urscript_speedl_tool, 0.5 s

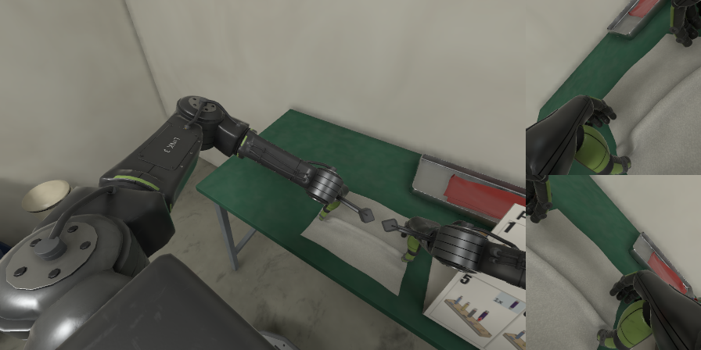R 381 546 256, 6 100 -2, 46 -1 89, 57, tips 15 11 124, 21 83 126, 4 83 125, -13 84 121, -28 86 109. L 202 545 376, -5 100 5, -68 0 -74, 63, tips 15 -8 125, 21 -86 126, 4 -86 125, -12 -87 122, -27 -89 109. Base. Camera 582, 0 73 69, 100 0 0

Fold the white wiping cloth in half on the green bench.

speedl(in_tool([0.001, 0.002, 0.022, 0.00, 0.00, 0.00]), a=5) # right
rq_move(103) # right
set_thumb([0.000, 0.000, 0.000]) # right
set_index([0.000, 0.000, 0.000]) # right
set_middle([0.000, 0.000, 0.000]) # right
set_ring([0.000, 0.000, 0.000]) # right
set_little([0.000, 0.000, 0.000]) # right
speedl(in_tool([0.002, -0.002, 0.024, 0.00, 0.00, 0.00]), a=5) # left
rq_move(88) # left
set_thumb([0.000, 0.000, 0.000]) # left
set_index([0.000, 0.000, 0.000]) # left
set_middle([0.000, 0.000, 0.000]) # left
set_ring([0.000, 0.000, 0.000]) # left
set_little([0.000, 0.000, 0.000]) # left
set_base([0.000, 0.000, 0.000])
